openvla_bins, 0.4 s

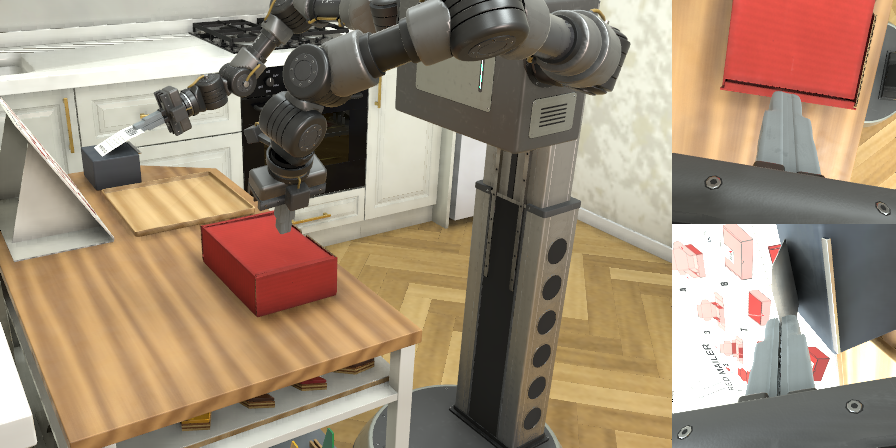R -477 -234 1831, -77 49 -41, 24 82 53, 0. L -85 0 1217, -11 68 73, 88 -28 40, 0. Base. Camera 657, 1 -91 -41

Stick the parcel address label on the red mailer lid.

144 110 76 139 136 111 0 128 128 128 128 128 128 0 128 128 128
